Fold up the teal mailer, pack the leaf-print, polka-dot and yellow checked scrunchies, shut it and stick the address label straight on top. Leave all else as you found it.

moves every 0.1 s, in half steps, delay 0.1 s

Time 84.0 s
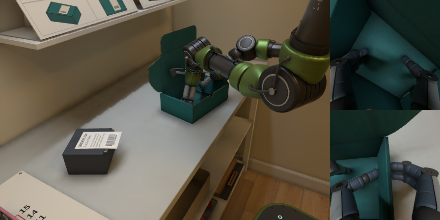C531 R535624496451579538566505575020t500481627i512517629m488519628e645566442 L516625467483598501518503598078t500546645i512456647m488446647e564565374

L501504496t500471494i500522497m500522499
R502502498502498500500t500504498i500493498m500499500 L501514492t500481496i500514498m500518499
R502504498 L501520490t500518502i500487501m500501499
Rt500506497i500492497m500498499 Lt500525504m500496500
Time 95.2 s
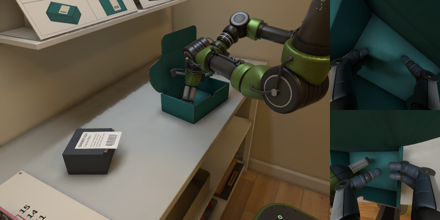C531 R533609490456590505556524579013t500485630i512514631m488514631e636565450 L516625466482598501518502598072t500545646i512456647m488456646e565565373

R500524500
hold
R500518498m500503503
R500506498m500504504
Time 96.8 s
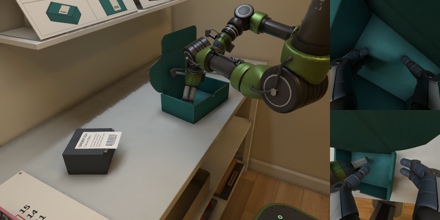C531 R537601495451587504548523585066t500458642i512541643m488541643e637565450 L516625466482598500518503598072t500545645i512456647m488456646e564565374

R524476533507486507500
R524476533507486507500
R522476535507486507500
R520474535507486509500 Lt500500501
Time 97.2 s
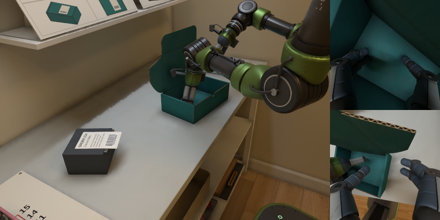C531 R541597500447585504541522589067t500458642i512542643m488541643e636565452 L516625466482598501518503598072t500545645i512456647m488456646e564565373

R515474536509484509500 Lm500510501
R512472534509482509500
R506472533509482509500
R497470526509482509500
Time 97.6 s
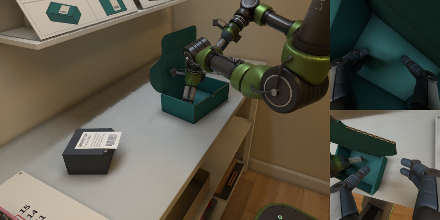C531 R543593505442582503532519593067t500458642i512542643m488541643e635565455 L516625466482598501518503598072t500545646i512456647m488456647e564565373

R487472518507482509500
R481476508507484509500
R478480501505486507500
R482486498503490504500
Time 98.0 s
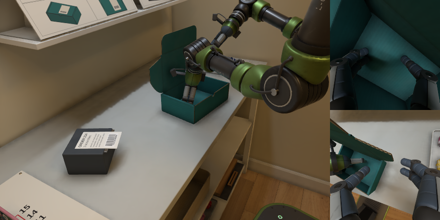C531 R541589508438579500522517596067t500458642i512542643m488541643e633564459 L516625466482598501518503598072t500545646i512456647m488456647e564565373

hold
hold
hold
hold
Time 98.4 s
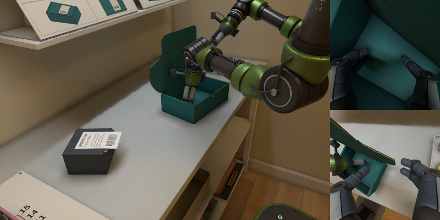C531 R539588508437578499519516597067t500458642i512542643m488541643e631563460 L516625466482598501518503598072t500545646i512456647m488456647e564565373

R510514499506512501500t500508489i500491489m500492489 Lt500501500
R519528496510522503500t500512487i500488487m500488487
R520542487516534504500t500511489i500489489m500489489
R513548478518540504500t500501500i500501500m500501500
R500550470520542505500t500508496i500495497m500495497
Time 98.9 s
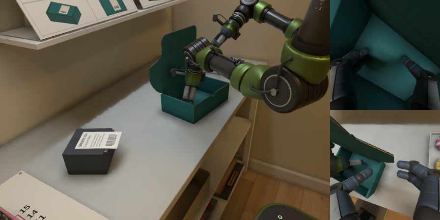C531 R541591508437577507527513595045t500468631i512530632m488530632e635565455 L516625466482598501518503598072t500545645i512456647m488456647e564565374

R491550464520540505500t500502499i500498499m500496499 Lm500510500
R482550465519540507500t500501497i500498497m500497497 Lt500501501
R478550465517538506500t500501499i500499499m500499499 Lm500510500
R476550467517538506500t500501500i500498500m500499500
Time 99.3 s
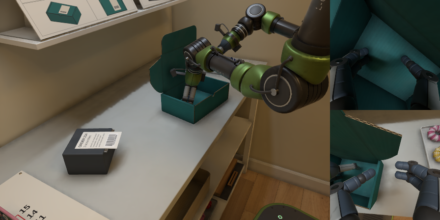C531 R541598503439574528547505588039t500472629i512528631m488527630e644566444 L516625466482598501518503598072t500545645i512456647m488456646e564565374

R474548468517536506500t500504500i500496500m500496500
R477550475517532506500t500504500i500495500
R483554480515524508500t500503499i500498499m500498500
R489560488513516510500t500509496i500493497m500494498
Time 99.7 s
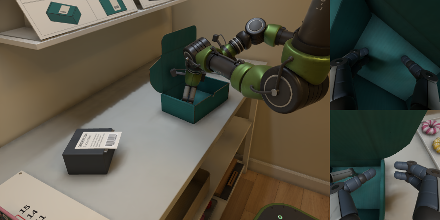C531 R537606499444569546563499578034t500474629i512525631m488525630e650566439 L516625466482598501518502598072t500546646i512456647m488456646e565565373

R495570493511508512500t500503499i500498499m500498499
R498572500511504512500t500507497i500494498m500494498 Lm500509501
R500570500509502511500t500496503i500501502m500501502
R500558500507500507500i500502502 Lt500501500
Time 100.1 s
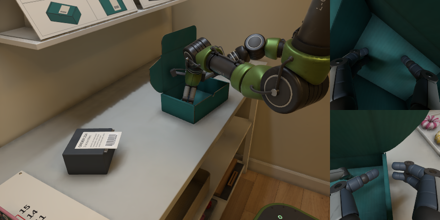C531 R535615498444563554568497573024t500480627i512521629m488521629e652566438 L516625466482598501518502598072t500546646i512456647m488456646e565565373

R500544500i500503502m500503502
R500534502t500498501
R500530502
R502534502
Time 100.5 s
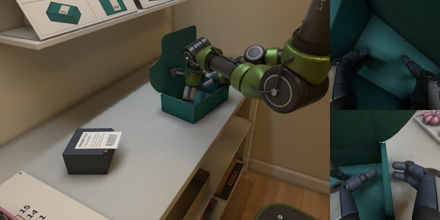C531 R535622498443560556568497573029t500476630i512523631m488522631e652566439 L516625466482598501518503598073t500546645i512456647m488456647e564565374

R500534502 Lm500508501
hold
R498528500 Lt500499501m500506501
R496526497505498509500
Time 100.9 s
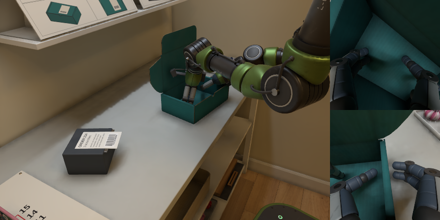C531 R536623498445563555569496572030t500476630i512523631m488523631e651566439 L516625466482598501518503598073t500547645i512456647m488458647e564565374

R495528495
R493528493 Lt500498500m500505501
R493528493
R491528493
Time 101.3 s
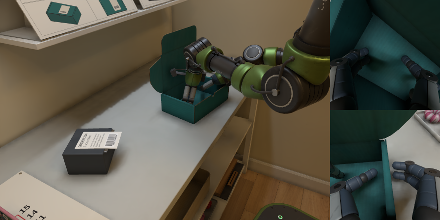C531 R535623498445562556568494573030t500476630i512523631m488523631e651566439 L516625466481598501518503598073t500546646i512456647m488457647e564565374

R491526493t500496500i500504500m500504500 Lt500498500m500505500
R491520493501500510500t500495500i500505500m500505500
R495510493497500508500 Lm500505500
R500490498492496503500
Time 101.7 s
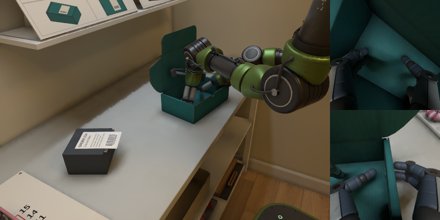C531 R534625497446563556568494573035t500473630i512525631m488525631e650566440 L516625466482598501518503598073t500546645i512456647m488457646e564565374

R504468503490492499500t500497500i500504500m500504500 Lm500505501
R505444507487492494500t500496500i500504500
R505424507485494490500t500497500
R505408507483496488500
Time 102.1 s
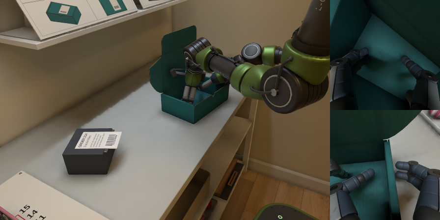C531 R534622497445566551567498574043t500470630i512529631m488529631e650566440 L516625466482598501518502598072t500545645i512456647m488455646e565565373

R507398509486494486500t500496502i500504502m500504502
R516406518485486490500t500491512i500508511m500508511
R529422528487474492500i500507511 Lt500500501
R535438537486466496500 Lm500506502
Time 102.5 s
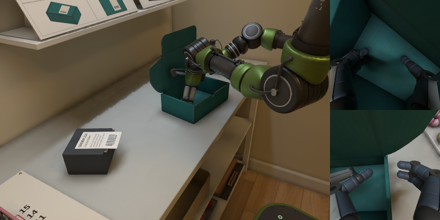C531 R535608498448573544565500576052t500465633i512534634m488534634e649566440 L516625466482598501518502598072t500545645i512456647m488455646e564565373

R537444541486460498500t500497504i500503504m500504504 Lm500507502
R530448544486458500500 Lt500501501
R522450543486458500500
R509454542486458500500 Lt500501500
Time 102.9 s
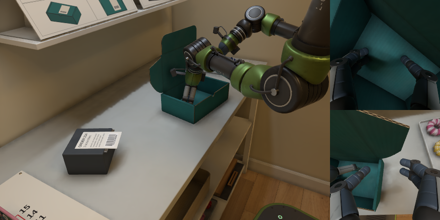C531 R541598503442577528549505587066t500458642i512541643m488541643e644566444 L516625466482598501518503598072t500545646i512456647m488455647e564565374

R499456536486458500500
R486456526486456500500
R480460517488458500500 Lm500506501
R479470507492470501500
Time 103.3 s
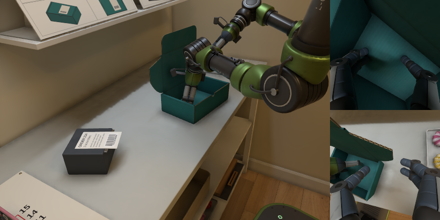C531 R541592508438578509529512595067t500458643i512541643m488542643e635565455 L516625466482598500518503598072t500545645i512456647m488456647e564565374

R487482504494482499500
R494492499 Lt500502500m500507500
hold
hold
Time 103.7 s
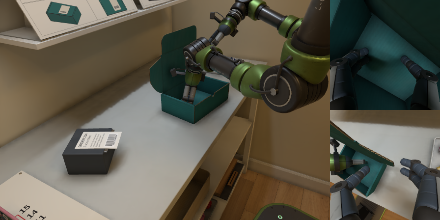C531 R539588509437578497516516597067t500458643i512541643m488542643e630563462 L516625466482598500518503598072t500545645i512456647m488455647e564565374

Lt500502501
R496500501
R481500510
R464500515500502500500
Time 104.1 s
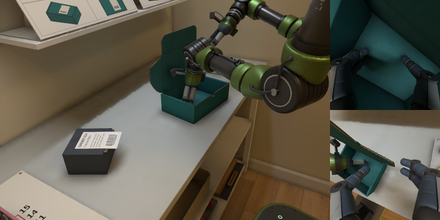C531 R539588509437578497515516597067t500458643i512541643m488542643e630562462 L516625466482598501518502598072t500545645i512456647m488456646e564565373

R453500502
R454502484t500504495i500497495m500496495
R461502473500510500500t500507499i500495499m500494499
R472504470500520500500t500502496i500497496m500497496
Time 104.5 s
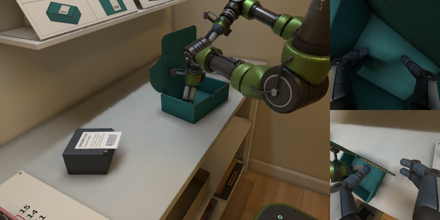C531 R532588509437578497516516597062t500460641i512539641m488539641e627561464 L516625466482598501518502598072t500545646i512456647m488455646e565565373

R481504477498534500500t500507498i500495499m500495499 Lm500507501
R490504483498542498500t500515495i500488497m500489497
R500502486494548497500t500501500i500499500m500499500
R506498489493552495500t500494499i500504499m500504499
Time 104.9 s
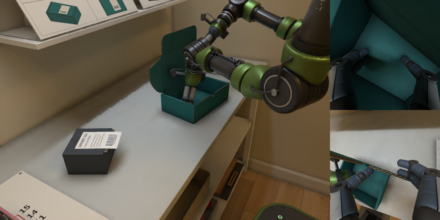C531 R529588506439579507532517593045t500470637i512531639m488532639e629563460 L516625466482598501518502598072t500545646i512456647m488456646e565565373

R510496487489552494500t500488500m500507499 Lt500503500
R510496487485550494500t500491499m500506498
R510496487479548491500t500494499
R508494487473544490500m500502498
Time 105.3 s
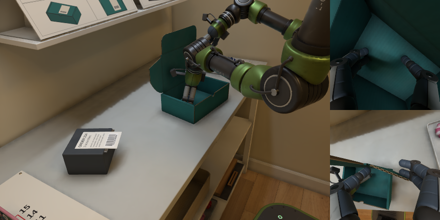C531 R530588504444581518556521580061t500460637i512537638m488538638e634565453 L516625466482598501518502598072t500545645i512456647m488456646e565565373

R508494487469542488500
R506492487465540489500t500499500m500500499 Lm500506502
R504492486461538493500t500501500
R504492488458534498500t500502499i500499499m500498499
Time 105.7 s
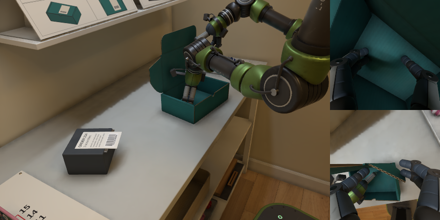C531 R532587502453587515573528562064t500458636i512538638m488540637e635565451 L516625466482598501518503598072t500545645i512456647m488456646e564565373

R503492490455530502500m500497499
R503490490455526506500t500502499m500496499
R505490493456514512500t500502500m500496499 Lt500503501m500506501
R507490495459500521500m500496499
